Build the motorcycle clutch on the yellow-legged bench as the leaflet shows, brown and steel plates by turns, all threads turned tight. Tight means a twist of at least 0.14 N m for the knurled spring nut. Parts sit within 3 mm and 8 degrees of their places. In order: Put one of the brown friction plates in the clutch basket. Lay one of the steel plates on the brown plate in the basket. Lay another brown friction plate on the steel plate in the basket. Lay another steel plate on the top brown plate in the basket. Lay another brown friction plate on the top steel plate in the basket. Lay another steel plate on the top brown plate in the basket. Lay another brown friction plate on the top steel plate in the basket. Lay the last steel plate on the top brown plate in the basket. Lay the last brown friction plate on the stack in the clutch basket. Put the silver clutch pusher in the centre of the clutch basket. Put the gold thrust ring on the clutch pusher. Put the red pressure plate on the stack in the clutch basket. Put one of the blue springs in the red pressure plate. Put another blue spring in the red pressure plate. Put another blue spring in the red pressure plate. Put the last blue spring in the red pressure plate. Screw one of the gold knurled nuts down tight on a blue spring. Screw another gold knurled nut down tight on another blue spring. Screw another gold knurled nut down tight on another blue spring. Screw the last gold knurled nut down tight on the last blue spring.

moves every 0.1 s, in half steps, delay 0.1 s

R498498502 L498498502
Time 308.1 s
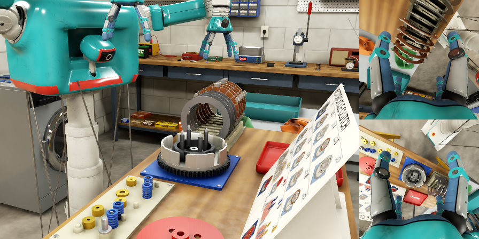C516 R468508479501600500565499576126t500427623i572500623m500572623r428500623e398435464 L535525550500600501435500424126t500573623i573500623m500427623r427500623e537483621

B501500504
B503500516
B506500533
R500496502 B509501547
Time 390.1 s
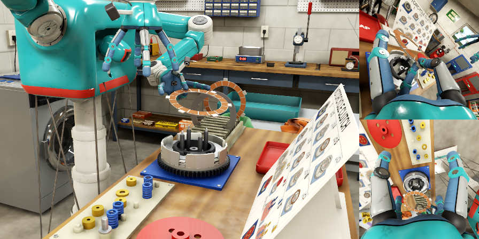C516 R481521431500600500477500597126t500427623i572500623m500572623r428500623e410460416 L504550492553508415502400492000t500505622i576500622m500495622r424500622e517513586

L473570462488478495500e437586435
L484554479490488497500
L494534494494494498500
L498518500
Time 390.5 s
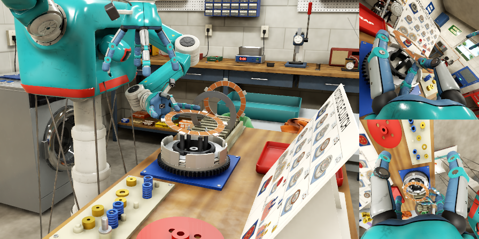C516 R481521431500600500477500597126t500427623i572500623m500572623r428500623e410460416 L500563487562501422500400499000t500505622i576500622m500495622r424500622e507526577

hold
L500500500
hold
hold
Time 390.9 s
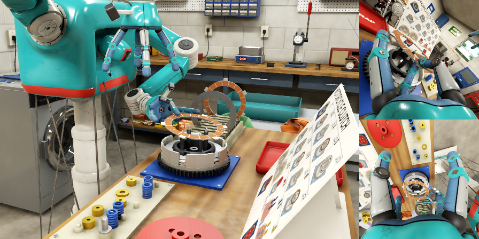C516 R481521431500600500477500597126t500427623i572500623m500572623r428500623e410460416 L500564487562501422500400499000t500505622i576500622m500495622r424500622e507527577

hold
L498508502502500502500
L500522502504500504500
L500530502
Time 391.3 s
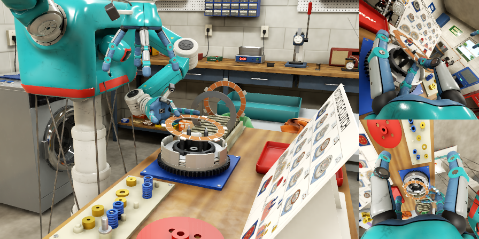C516 R481521431500600500477500597126t500427623i572500623m500572623r428500623e410460416 L501567487562503422502400498000t500505622i576500622m500495622r424500622e506528577

L498530500502500502500
L498528500
L498526500
L496522502
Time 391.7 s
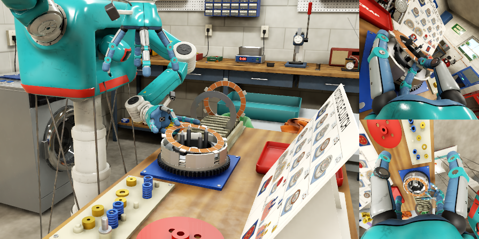C516 R481521431500600500477500597126t500427623i572500623m500572623r428500623e410460416 L501574487562504422503400497000t500505622i576500622m500495622r424500622e504532577

L496518502
hold
hold
L498498500
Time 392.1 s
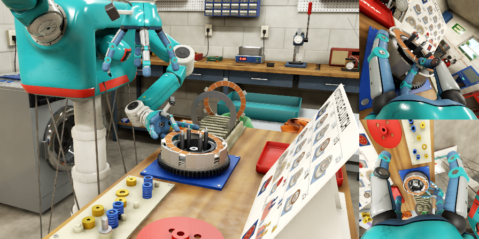C516 R481521431500600500477500597126t500427623i572500623m500572623r428500623e410460416 L500576487562504422503400497000t500505622i576500622m500495622r424500622e503534577

hold
Lt500480485i499500500m500527477
L498498502498500498500t500493496m500511494
L498498502496500496500t500501500i501500500m500499500
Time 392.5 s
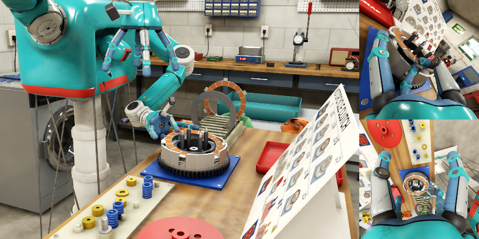C516 R481521431500600500477500597126t500427623i572500623m500572623r428500623e410460416 L500576487562504422502400497000t500506622i575500622m500495622r424500622e503534577

Lt500502500i501500500m500498500
Lt500502499m500497499
L493500509t500502499m500497500
L485506517m500496500
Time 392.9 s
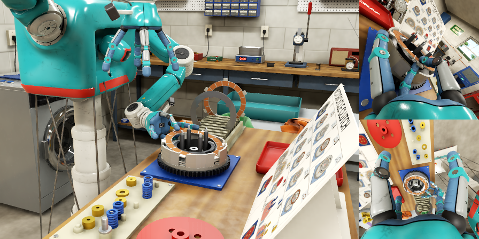C516 R481521431500600500477500597126t500427623i572500623m500572623r428500623e410460416 L500577488562502422501400498003t500509622i577500622m500493621r424500622e503535577

L480506526
L480496528502502500500m500497500
L488462521510512499500m500499500e535456509
L497424512518524501500i504500498r495500498e557410514
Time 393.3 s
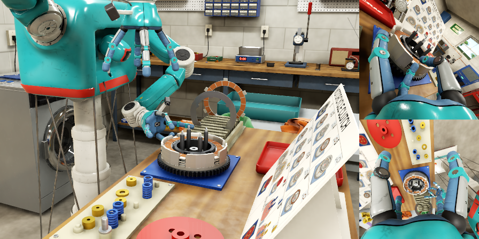C516 R481521431500600500477500597126t500427623i572500623m500572623r428500623e410460416 L496575493559505420501400495007t500510622i577500622m500489622r424500622e506532579

L507406514522534502500t500501501i511500494m500499501r489500494e571376533
L514406521524542504500t500502501i514500491m500498501r488500493
L520422527525548508500t500502501i513500491m500498501r489500493
L528440530521550512500i510500492r489500492
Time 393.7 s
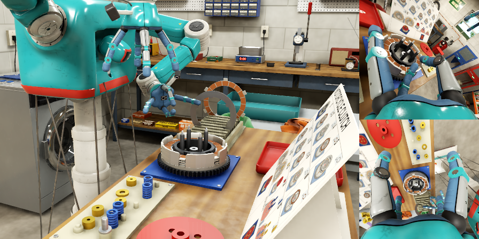C516 R481521431500600500477500597126t500427623i572500623m500572623r428500623e410460416 L498556497532521408500403477010t500512623i589500614m500488622r413500616e520503590

L533452534519550515500
L535458533519550515500t500501500i504500496r494500495
L532462530519548513500
L528466528519546513500
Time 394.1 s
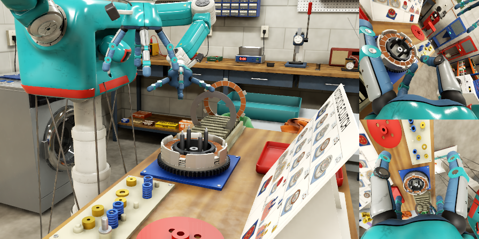C516 R481521431500600500477500597126t500427623i572500623m500572623r428500623e410460416 L505547504494536407499407464012t500513623i595500609m500488623r405500609e525488611

L528470526517544513500
L532470528517542511500i500500501
L532470530519542511500
L532468532523546510500i501500500
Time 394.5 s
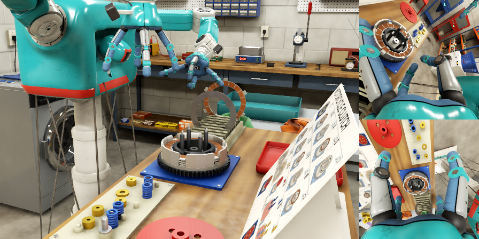C516 R481521431500600500477500597126t500427623i572500623m500572623r428500623e410460416 L511540510463546419494412453012t500513623i596500608m500487623r404500609e525499623

L533470536529546506500
L531478540538536493500
L527488540543522479500
L523500536542506467500
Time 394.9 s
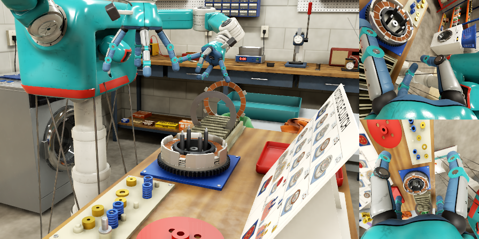C516 R481521431500600500477500597126t500427623i572500623m500572623r428500623e410460416 L518536519447565446477428435012t500513623i596500609m500487623r404500609e525491616

L516510531537496461500
L514514529535490459500
L512516527535490457500
L510516527535490457500
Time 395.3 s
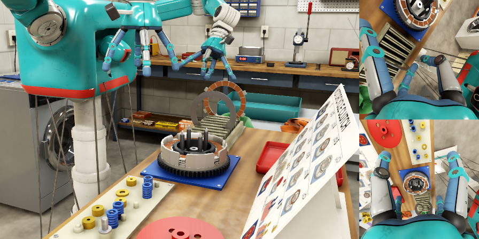C516 R481521431500600500477500597126t500427623i572500623m500572623r428500623e410460416 L523540526474590466463458417012t500513623i596500609m500487623r404500609e522474613

L510516525535490457500
L512516525533490459500
L510514521529492464500
L505510516522494474500
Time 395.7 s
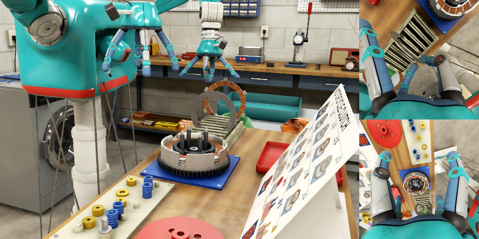C516 R481521431500600500477500597126t500427623i572500623m500572623r428500623e410460416 L526544532504599489462491408012t500513623i596500609m500487623r404500609e516461603

L503504510513496485500
L500500506505498492500
hold
L498498500
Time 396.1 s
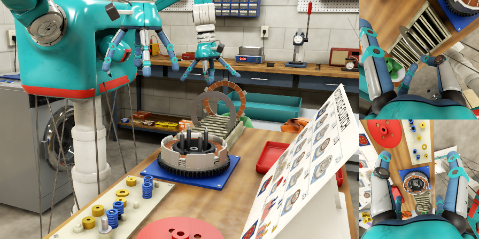C516 R481521431500600500477500597126t500427623i572500623m500572623r428500623e410460416 L527545534512599495464500407012t500513623i596500609m500487623r404500609e514459600

hold
hold
L500510498
L500522498
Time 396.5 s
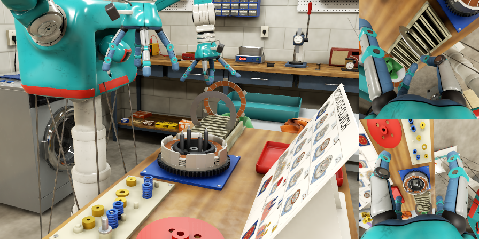C516 R481521431500600500477500597126t500427623i572500623m500572623r428500623e410460416 L527546533512599495464500407012t500513623i596500609m500487623r404500609e514460599

L502528498
L502528498
L500524498
L500516500t500497500m500503500
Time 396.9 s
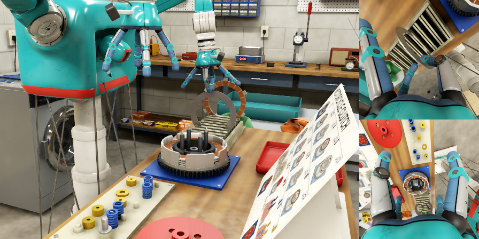C516 R481521431500600500477500597126t500427623i572500623m500572623r428500623e410460416 L528553533512599495464500407012t500513623i596500609m500487623r404500609e515463597

L500508500t500496500m500504500
Lt500496500m500504500
Lt500496500m500505500
Lt500496500m500505500
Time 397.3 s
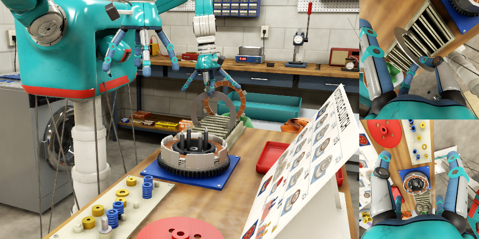C516 R481521431500600500477500597126t500427623i572500623m500572623r428500623e410460416 L528554533512599495464500407004t500509623i596500609m500491623r404500609e515464597

L498496502t500496500m500505500
Lt500496500m500505500
Lt500490494i499500500m500515490r502500502
Lt500481485i497500502m500529475r505500504
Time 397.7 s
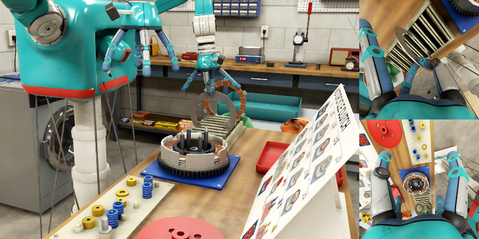C516 R481521431500600500477500597126t500427623i572500623m500572623r428500623e410460416 L528554533512599495464500407000t500506624i595500610m500494624r404500609e515464597

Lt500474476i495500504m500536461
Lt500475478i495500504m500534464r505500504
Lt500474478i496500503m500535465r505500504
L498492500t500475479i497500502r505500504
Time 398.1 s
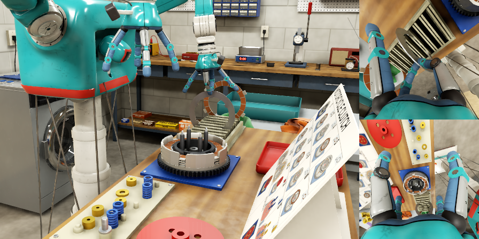C516 R481521431500600500477500597126t500427623i572500623m500572623r428500623e410460416 L528554533512599495464500407000t500505622i587500616m500496622r410500614e515464597

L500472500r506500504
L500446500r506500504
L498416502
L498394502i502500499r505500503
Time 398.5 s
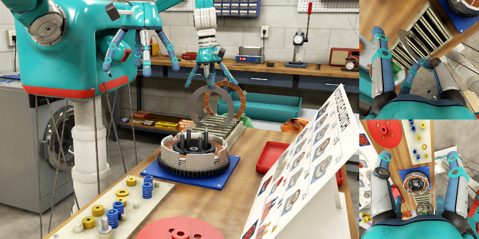C516 R481521431500600500477500597126t500427623i572500623m500572623r428500623e410460416 L528544533512599495464500407000t500505622i583500619m500496622r416500618e514459600

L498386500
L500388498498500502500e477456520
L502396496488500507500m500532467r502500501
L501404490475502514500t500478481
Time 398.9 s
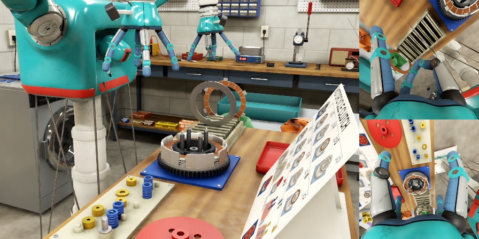C516 R481521431500600500477500597126t500427623i572500623m500572623r428500623e410460416 L528520532510599491464495407000t500502620i585500618m500497622r420500620e510450606

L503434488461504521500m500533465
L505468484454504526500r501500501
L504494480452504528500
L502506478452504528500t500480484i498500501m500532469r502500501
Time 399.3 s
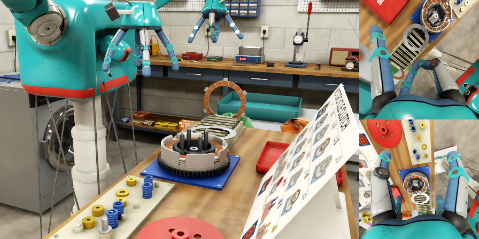C516 R481521431500600500477500597126t500427623i572500623m500572623r428500623e410460416 L529511528492591460465459416000t500502620i585500618m500496622r420500621e515457619

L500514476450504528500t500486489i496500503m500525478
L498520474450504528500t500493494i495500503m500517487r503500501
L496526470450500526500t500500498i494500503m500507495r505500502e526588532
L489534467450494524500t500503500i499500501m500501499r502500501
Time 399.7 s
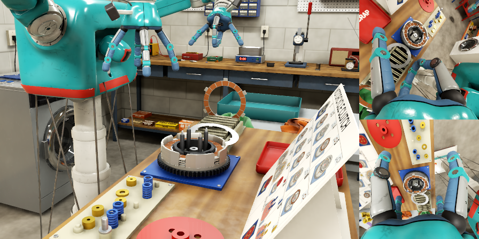C516 R481521431500600500477500597126t500427623i572500623m500572623r428500623e410460416 L528515521474566430475425438000t500504621i580500621m500496622r424500622e522475628

L479542461449486520500t500502500i503500498m500500499r498500499
L469550458451478514500t500501500i505500497r494500496
L461552459458470507500t500503502i516500488m500499502r479500486
L455550459466466505500m500499502
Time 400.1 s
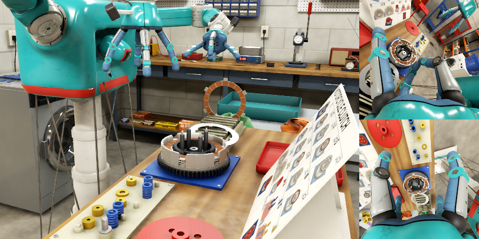C516 R481521431500600500477500597126t500427623i572500623m500572623r428500623e410460416 L523526512482535408492406466000t500507621i585500617m500494622r418500619e524494631

L453544461472464502500t500501502m500500502e504482450
L455542465478460500500t500499500m500501500e505482427
L461544467484456497500t500497500m500502500e504510421
L457548461486450495500t500497500e498546398
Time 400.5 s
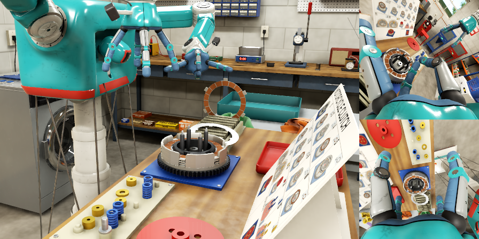C516 R481521431500600500477500597126t500427623i572500623m500572623r428500623e410460416 L514535503510518402499402481000t500508623i596500609m500495624r404500609e525493617

L451558456486446495500t500497500
L448556448485444493500t500499500m500502499
L452560445485446493500t500489493i498500502m500519487r501500501
L458570453484454495500t500480484i495500504m500533472r504500503
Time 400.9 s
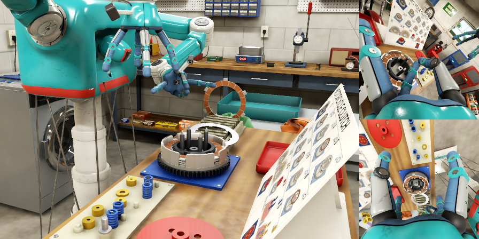C516 R481521431500600500477500597126t500427623i572500623m500572623r428500623e410460416 L504550492548508413500400491000t500505623i596500609m500496623r404500609e518515590

L469574466484466497500t500479483m500532471r506500505
L483558481488480499500t500486489i495500504m500524481e449566460
L494534494t500494495i495500504m500515490r505500504
L498516500t500501499i495500504m500504497r505500504
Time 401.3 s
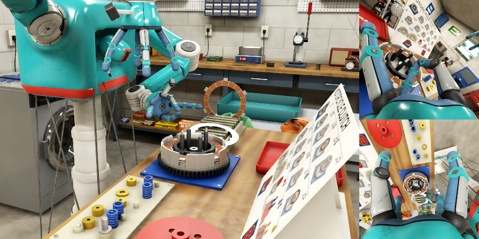C516 R481521431500600500477500597126t500427623i572500623m500572623r428500623e410460416 L501562487562500422500400500000t500505621i590500614m500497623r410500614e507531580

L500506500498500500500t500502500i494500504m500502498r506500504
Li495500503r503500502
Li498500501r499500499
Lt500499499i499500500r499500499
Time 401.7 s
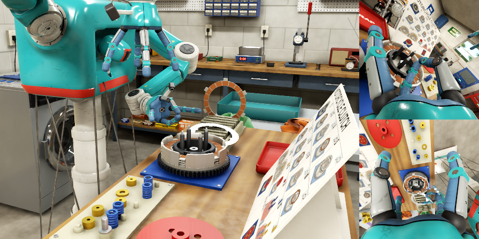C516 R481521431500600500477500597126t500427623i572500623m500572623r428500623e410460416 L501564487562500422500400500000t500508622i584500618m500497622r414500617e507532580

Li501500499
L500496504502502500500t500508501i512500491m500487502r491500493
L505492510506512502500t500510501m500485501r490500492
L511490515512524503500m500487501
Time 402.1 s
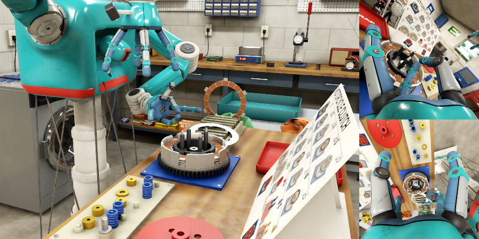C516 R481521431500600500477500597126t500427623i572500623m500572623r428500623e410460416 L501563488559502419500400498011t500514622i592500612m500489623r408500612e509530582

L520486525518536503500t500504501
L522482530522544504500t500500501m500498501
L524480532525548506500
L524478530525550506500t500499500m500501500
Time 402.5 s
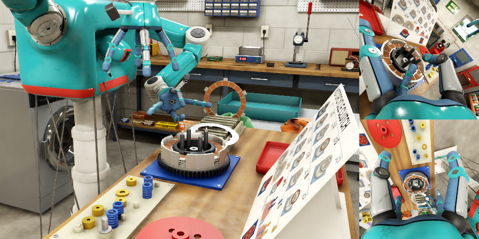C516 R481521431500600500477500597126t500427623i572500623m500572623r428500623e410460416 L505560493532517407501402483020t500517623i596500609m500483624r404500608e521512595

L524478528524552504500
L522480528524550504500t500499500
L522482526522548504500t500499500m500501500
L520484525522546504500
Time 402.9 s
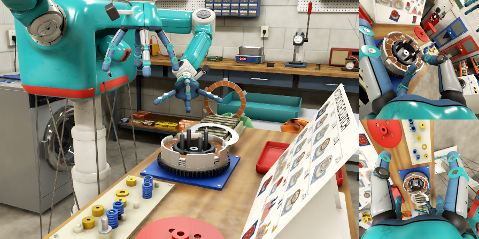C516 R481521431500600500477500597126t500427623i572500623m500572623r428500623e410460416 L510556499495534406495406467019t500516623i596500609m500484623r404500608e525500610

L524488528530542502500
L528492532538538499500e498530532
L526496532542532495500e500496502
L527502534547526490500e502452472
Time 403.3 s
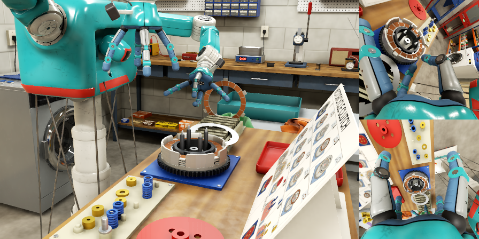C516 R481521431500600500477500597126t500427623i572500623m500572623r428500623e410460416 L516555507471557423482418446018t500515623i596500609m500484624r404500608e525504617

L522506530551516486500
L522512528551506480500
L522516528550502476500
L522518526550500474500
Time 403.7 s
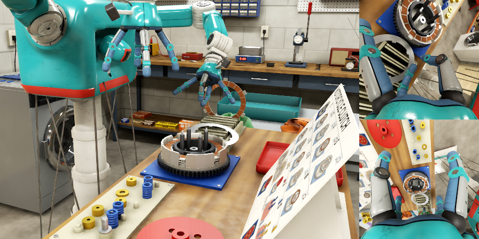C516 R481521431500600500477500597126t500427623i572500623m500572623r428500623e410460416 L521559514476584452469447421018t500515623i596500609m500484623r404500608e524487606

L522520524550498474500
L520524525550496474500
L515536519544498477500
L511548513537498479500
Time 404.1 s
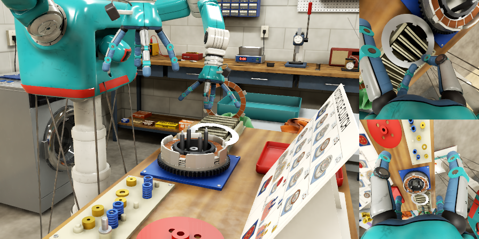C516 R481521431500600500477500597126t500427623i572500623m500572623r428500623e410460416 L526565520493599486464484408018t500515623i596500609m500484623r404500608e518479591

L504548506527500486500
L500536500516500493500
L498520500506500498500
L498508502
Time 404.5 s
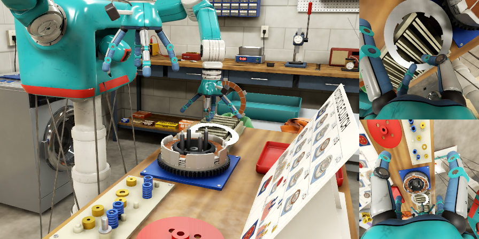C516 R481521431500600500477500597126t500427623i572500623m500572623r428500623e410460416 L527574521500600500464499407018t500515623i596500609m500484623r404500608e516483582

hold
hold
hold
L496498500
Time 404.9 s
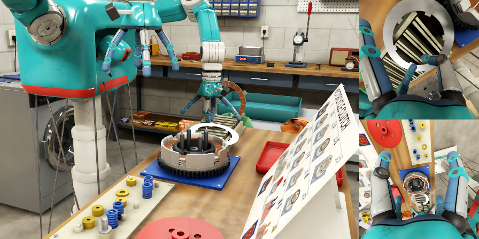C516 R481521431500600500477500597126t500427623i572500623m500572623r428500623e410460416 L527574521500600500464499407018t500515623i596500609m500484623r404500608e516484582

L494502500502504500500
L494506500502508500500
L492506501500508500500
L492506501500508500500
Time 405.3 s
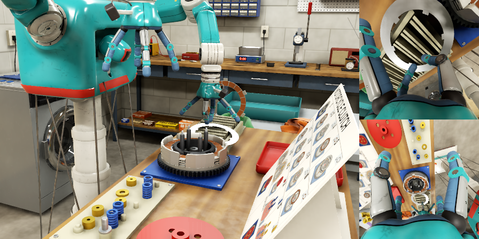C516 R481521431500600500477500597126t500427623i572500623m500572623r428500623e410460416 L526576521500600500460500409018t500515623i596500609m500484623r404500608e515485582

L492506503500508500500
L492506501500506500500
L494508500500506498500
L494508500500506498500
